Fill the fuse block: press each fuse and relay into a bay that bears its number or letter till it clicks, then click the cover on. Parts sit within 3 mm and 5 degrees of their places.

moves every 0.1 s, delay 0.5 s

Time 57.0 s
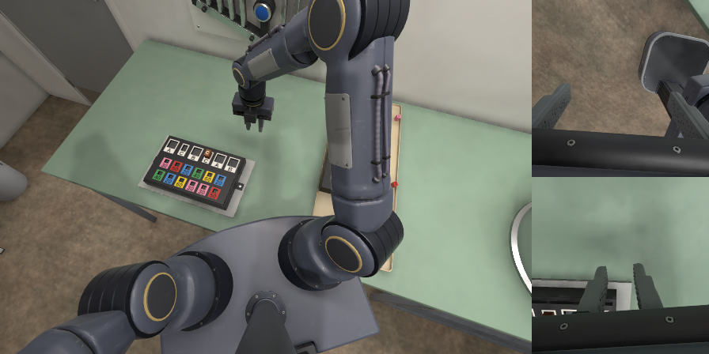C566 R492661368499600500598501481029e527546326 L374599256500600500594500535110e426542197 E485566

R556505526501494500500
R557505526500495500500
R557505526500495500500
R557506526500494499500
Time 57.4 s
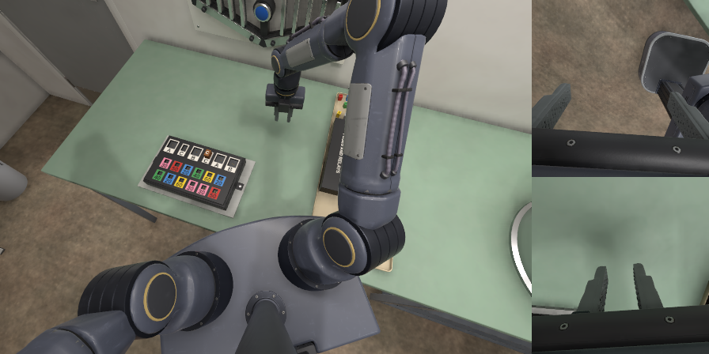C566 R515664378500600499599500489029e540548331 L374599256500600500594500535110e426542197 E485566

R557506526501494499500
R555507525501495500500
R553509524500495500500
R540511519500496500500
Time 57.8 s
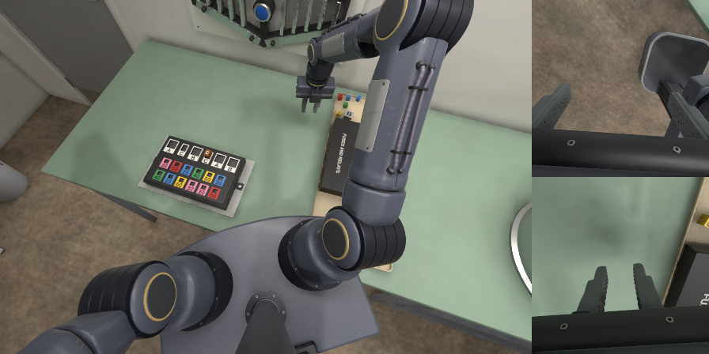C566 R538666390499600500600501496029e552554335 L374599256500600500594500535110e426542197 E485566

R526510512501497500500
R514506505
hold
R500500500
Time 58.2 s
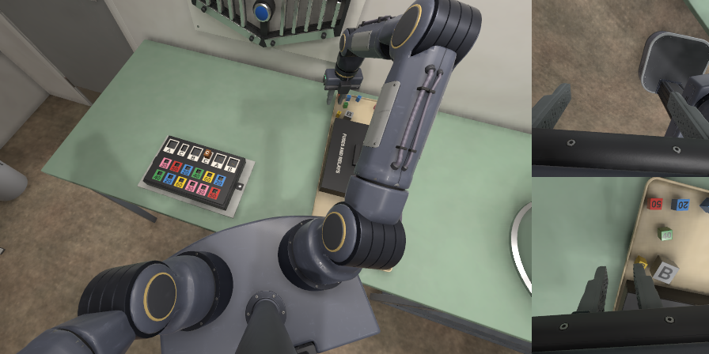C566 R562669401500600500600500504029e563563339 L374599256500600500594500535110e426542196 E485566

hold
hold
R499505500
R498511500
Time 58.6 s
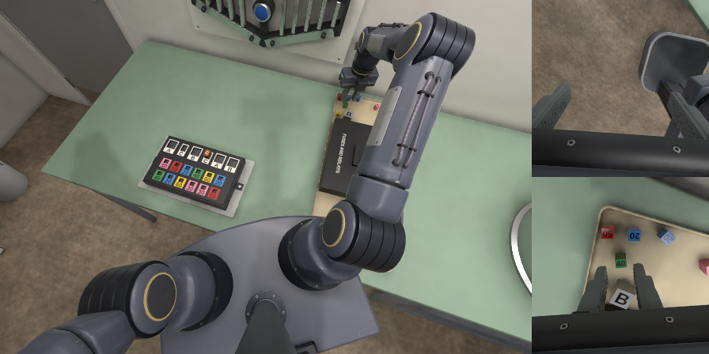C566 R574673406500600500600500509029e568571342 L374599256500600500594500535110e426542196 E485566

R499515500
R500514499
R500511499
R500506499
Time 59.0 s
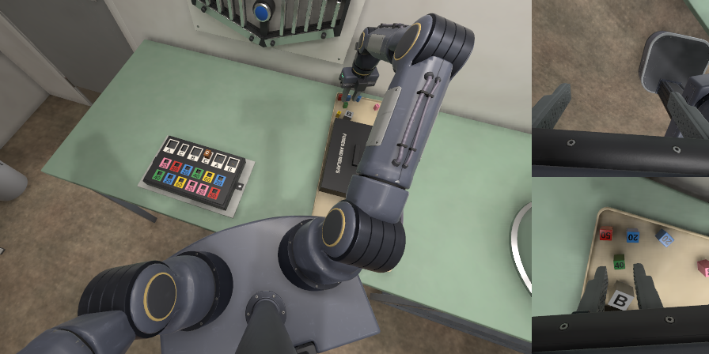C566 R574673407500600500600500509029e568571342 L374599256500600500594500535110e426542196 E485566

hold
hold
hold
hold
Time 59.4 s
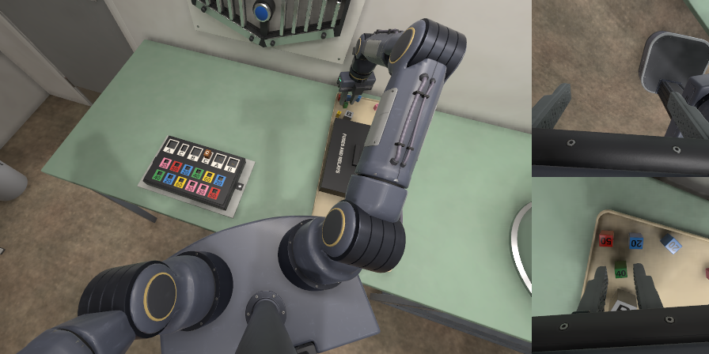C566 R574679407500600500600500509029e568575344 L374599256500600500594500535110e426542196 E485566

hold
R499499499
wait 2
R500499499
hold
R500499499500500500471
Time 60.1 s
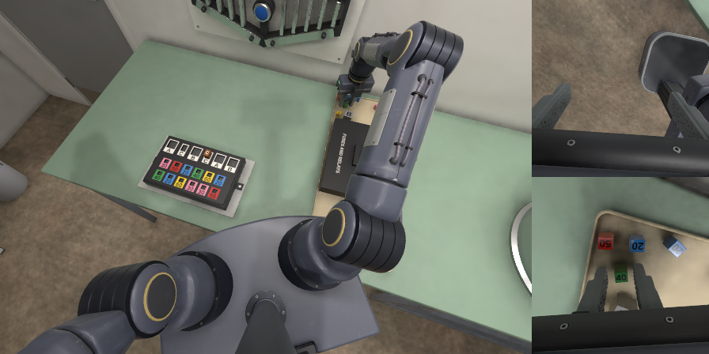C566 R574681407500600500600500509029e568576344 L374599256500600500594500535110e426542196 E485566

hold
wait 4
R500497499
R500484499
R498468498
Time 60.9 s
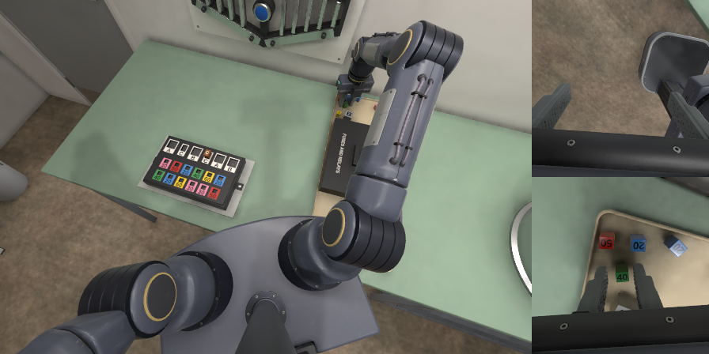C566 R573681407500600500600500509029e568575344 L374599256500600500594500535110e426542196 E485566

R491455494500501500500
R480452487500502500500
R464465479500503500500e489465481
R451482471499504500500
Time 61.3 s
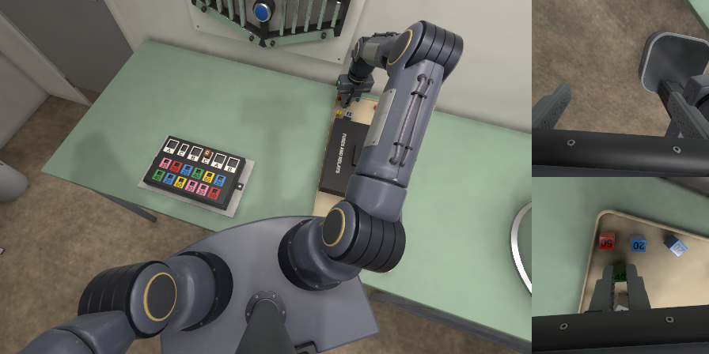C566 R573680407500600500600500509013e568575344 L374599256500600500594500535110e426542196 E485566

R444494468499505500500
R442498466500506500500
R442499465500506500500
R444499466500505500500
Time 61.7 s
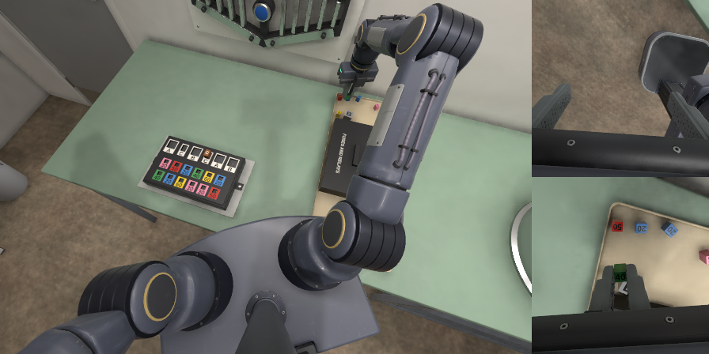C566 R569665405500600500600500508013e566564338 L374599256500600500594500535110e426542196 E485566

R443499466500505501500
R443499467500505501500
R442499466499506500500
R444500466499505500500
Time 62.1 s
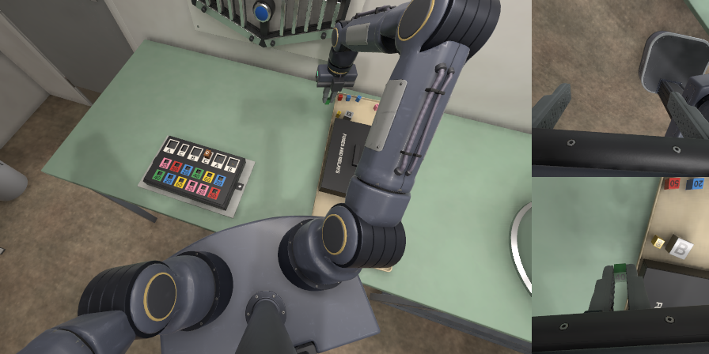C566 R548660393500600500600500501013e558553332 L374599256500600500594500535110e426542196 E485566

R444500466500505501500
R443499466500505501500
R444499467500505500500
R443499467500505500500
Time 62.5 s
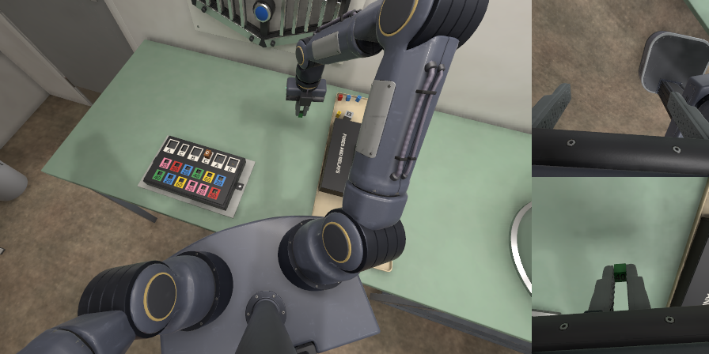C566 R524660379500600501600500493013e547546328 L374599256500600500594500535110e426542197 E485566

R442500466500506501500
R444499467500506501500
R444499467500505500500
R443500466500505500500
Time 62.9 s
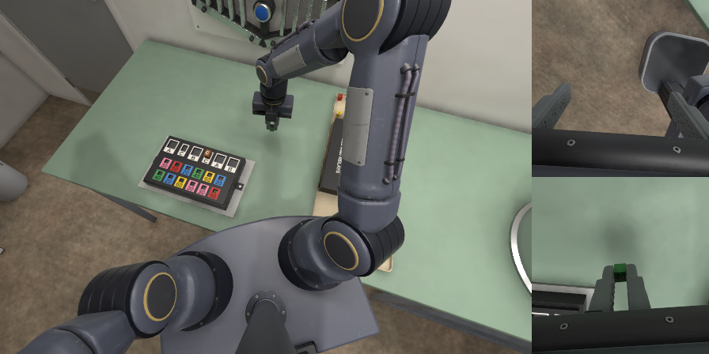C566 R500660365500600500599500486013e533543324 L374599256500600500594500535110e426542197 E485566

R444501466500505501500e464509486
R446504467500505501500
R456510474500504501500
R470516482500503500500
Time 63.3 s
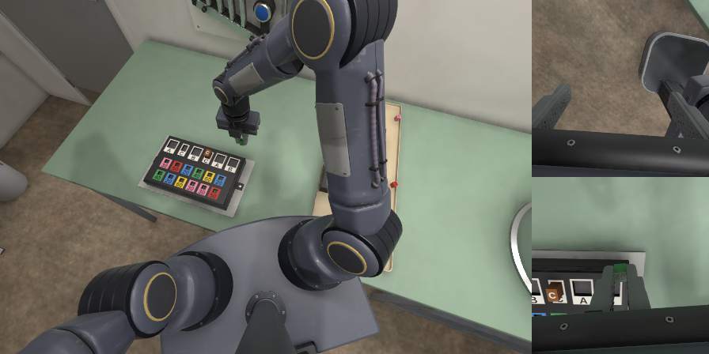C566 R477660352500600500597500478013e518543319 L374599256500600500594500535110e426542197 E485566

R485517491
R496513496
R501507500
R502502500
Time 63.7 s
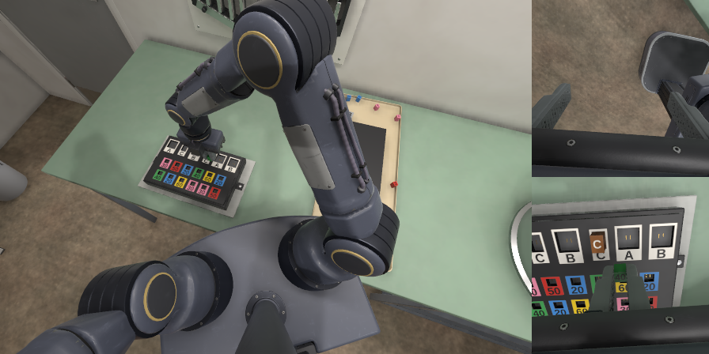C566 R453661338500600500596500471013e502546312 L374599256500600500594500535110e426542197 E485566

hold
hold
hold
hold
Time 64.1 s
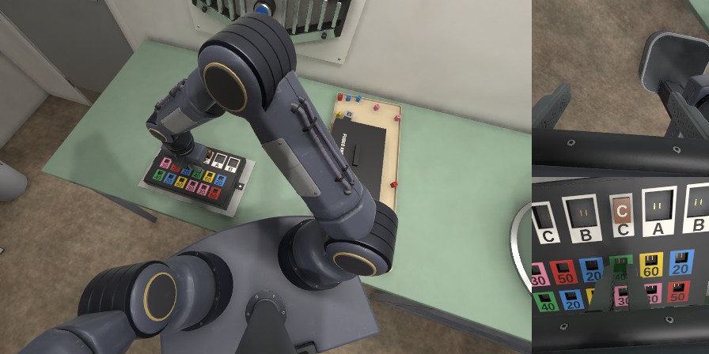C566 R445667333501600500595499468013e493552311 L374599256500600500594500535110e426542197 E485566

R502499500
hold
R502500500
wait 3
R501500500
R501501500
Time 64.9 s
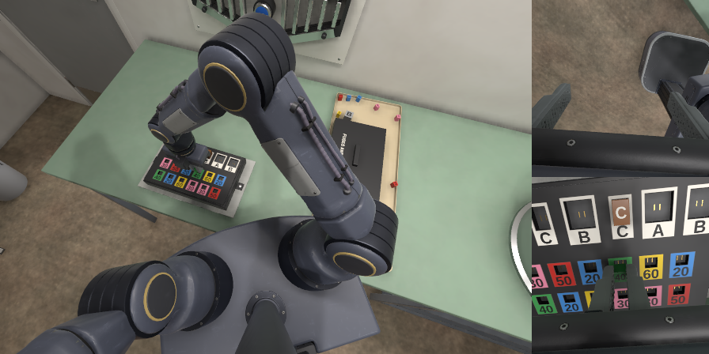C566 R445668333500600500595500468013e493552311 L374599256500600500594500535110e426542197 E485566

R501503500
R501505500
R501508499
R501511499
R501515499
R501517499
R501515499
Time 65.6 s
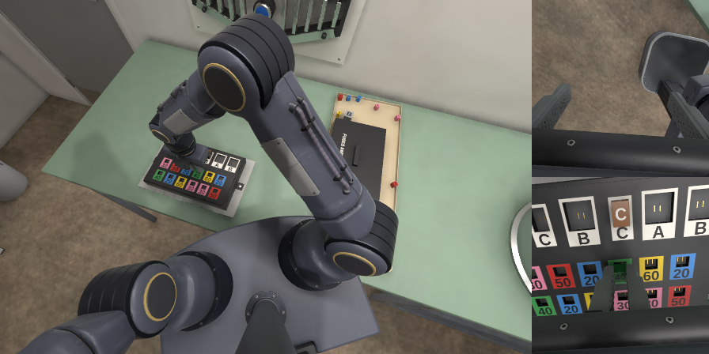C566 R445669334500600500595500468013e493552311 L374599256500600500594500535110e426542197 E485566

hold
R501506499
R502499499
R501497499
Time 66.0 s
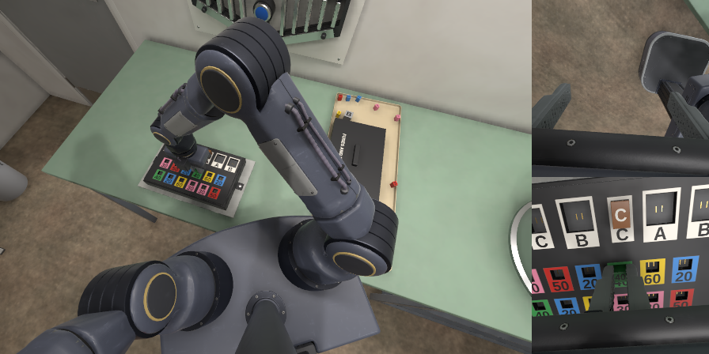C566 R445671334500600501595500468013e491554312 L374599256500600500594500535110e426542197 E485566

hold
hold
hold
R501497499500500501514
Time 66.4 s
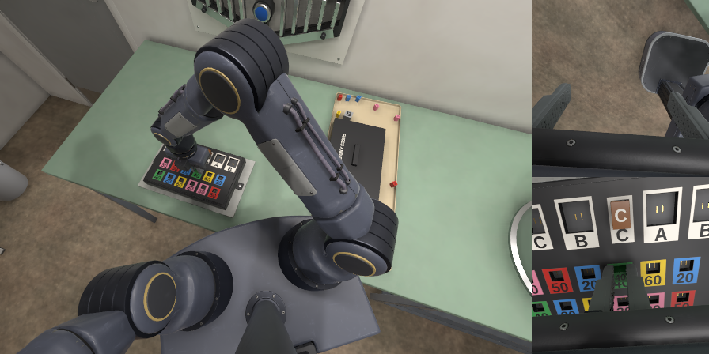C566 R445671334500600501595500468013e491554312 L374599256500600500594500535110e426542197 E485566

hold
hold
hold
R502498500
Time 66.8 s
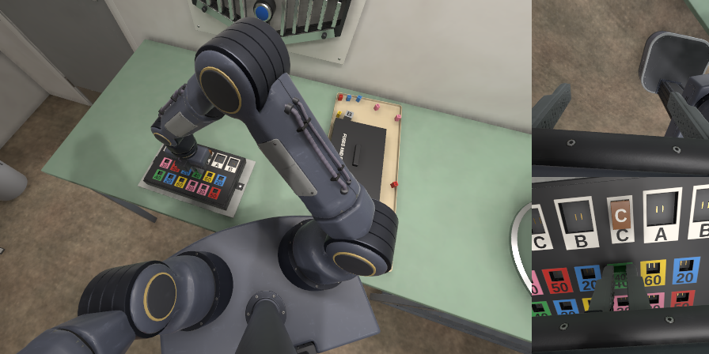C566 R445671333501600500595500468013e492553311 L374599256500600500594500535110e426542197 E485566

R501486500
R503473500500500500514
R509469503500497500500
R519476508500494500500
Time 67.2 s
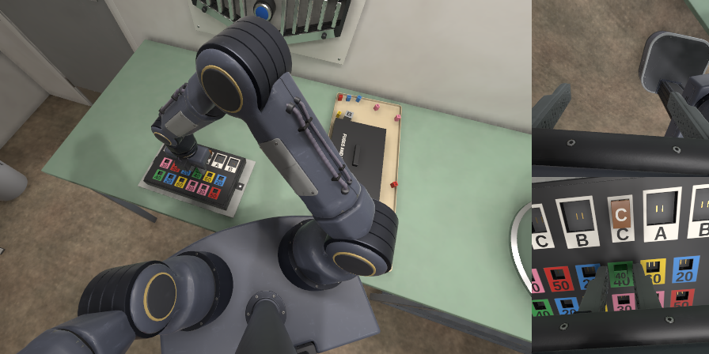C566 R445671333500600500595500468027e492553311 L374599256500600500594500535110e426542197 E485566

R536486516500489500500
R550495522500485500500
R559502526500482500500
R561504527500481500500
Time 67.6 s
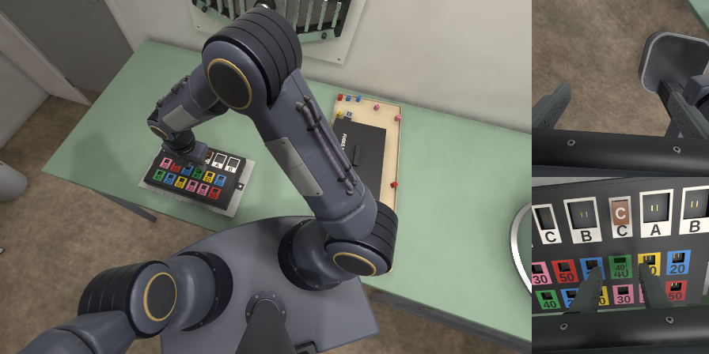C566 R446663334500600500595500468041e495550310 L374599256500600500594500535110e426542197 E485566

R559505527500481499500
R560506527500481499500
R560506527500482499500
R559505526500482500500
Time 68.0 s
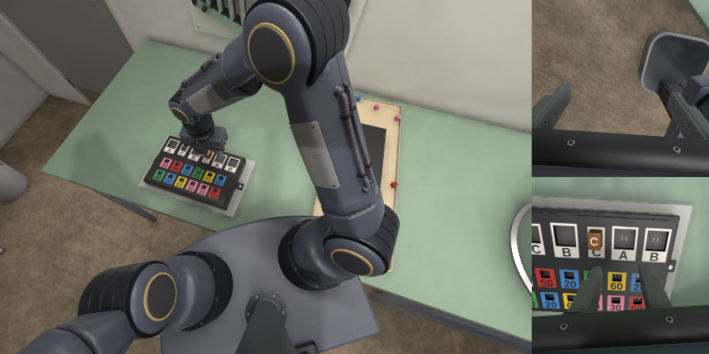C566 R461659341500600500599500485041e507544313 L374599256500600500594500535110e426542197 E485566

R560505527500481500500
R560506526500481500500
R560506527500481500500
R560505527501481500500
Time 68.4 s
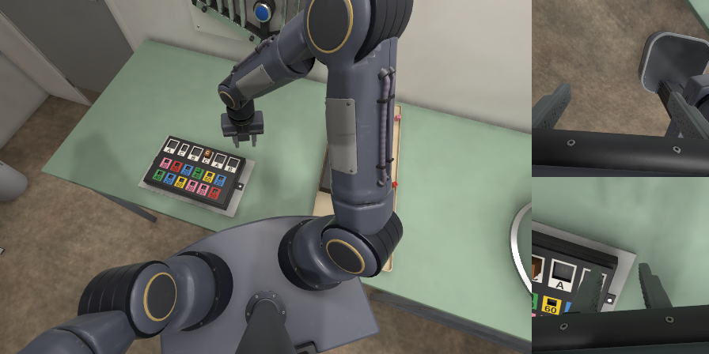C566 R486661352500600500599500512041e524543321 L374599256500600500594500535110e426542197 E485566

R559505526501481500500
R559505527500481499500e538513506
R559506527500481499500
R560506527500481500500
